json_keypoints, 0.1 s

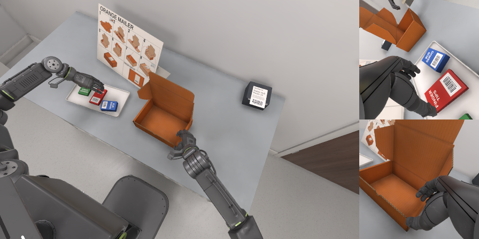R 448 -119 132, -8 44 -89, 97 23 2, 44, tips 13 11 104, 18 67 106, 3 68 105, -11 67 102, -24 69 92. L 497 395 77, 21 2 -98, -16 99 -2, 72, tips 13 3 104, 18 -82 105, 3 -82 105, -10 -82 103, -23 -83 89. Base. Camera 265 -208 851, 35 16 -92, 47 -88 2
{"right": {"points": [457.8, -171.7, 239.2, 416.7, -126.1, 131.3, 478.7, -111.6, 132.6], "thumb": [12.8, 11.1, 104.3], "index": [17.6, 67.2, 105.5], "middle": [3.0, 67.7, 105.1], "ring": [-10.6, 67.4, 102.2], "little": [-23.5, 69.4, 91.8]}, "left": {"points": [472.2, 393.1, 194.8, 489.6, 440.5, 76.5, 504.8, 349.4, 78.4], "thumb": [12.6, 3.2, 104.5], "index": [17.7, -81.8, 105.4], "middle": [3.2, -81.7, 105.0], "ring": [-10.1, -82.3, 102.6], "little": [-23.5, -82.7, 88.6]}, "base": [0.0, 0.0, 0.000]}

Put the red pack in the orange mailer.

{"right": {"points": [501.1, -265.3, 245.8, 462.0, -189.2, 155.7, 525.6, -179.1, 159.7], "thumb": [12.9, 10.9, 104.3], "index": [17.6, 67.4, 105.5], "middle": [2.9, 67.9, 105.1], "ring": [-10.7, 67.6, 102.1], "little": [-23.5, 69.7, 91.8]}, "left": {"points": [472.4, 392.5, 195.0, 489.5, 440.0, 76.8, 504.8, 349.3, 78.4], "index": [17.6, -81.4, 105.3], "middle": [3.2, -81.9, 104.8], "ring": [-10.0, -82.4, 102.6], "little": [-23.4, -82.7, 88.6]}, "base": [-0.1, 0.0, 0.000]}
